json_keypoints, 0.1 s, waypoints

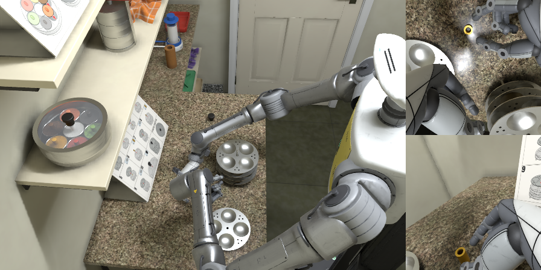R 593 74 890, -54 57 -62, 73 69 0, 16, tips 15 27 134, 16 73 136, 7 47 80, -11 43 71. L 490 19 1000, -36 -90 -24, 7 -28 96, 3, tips 16 -36 134, 17 -65 136, 7 -47 80, -11 -44 71. Base. Camera 221 687 2141, 28 -57 -77, -92 -40 -4
{"right": {"points": [657.4, 6.0, 964.9, 579.5, 61.6, 890.2, 605.9, 86.5, 890.2], "thumb": [14.7, 27.4, 134.3], "index": [16.3, 73.2, 135.6], "middle": [7.2, 46.6, 80.2], "ring": [-10.6, 43.3, 71.0]}, "left": {"points": [533.7, 127.3, 1029.3, 491.2, 15.9, 1011.3, 489.7, 22.6, 988.9], "thumb": [16.2, -36.4, 133.9], "index": [16.8, -64.7, 135.6], "middle": [7.2, -47.4, 79.6], "ring": [-10.7, -43.6, 71.1]}, "base": [0.0, 0.0, 0.000]}

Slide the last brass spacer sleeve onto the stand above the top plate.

{"right": {"points": [644.9, 20.0, 955.6, 567.3, 75.6, 880.8, 593.5, 100.4, 880.7], "thumb": [14.3, 27.5, 134.2], "index": [16.2, 72.8, 135.6], "middle": [7.0, 46.7, 78.5], "ring": [-10.6, 43.4, 70.7]}, "left": {"points": [533.8, 127.6, 1029.0, 491.4, 16.2, 1011.2, 489.8, 22.8, 988.8], "thumb": [15.9, -35.8, 134.2], "index": [16.6, -64.8, 135.8], "middle": [7.1, -46.9, 79.2], "ring": [-10.7, -43.8, 70.7]}}
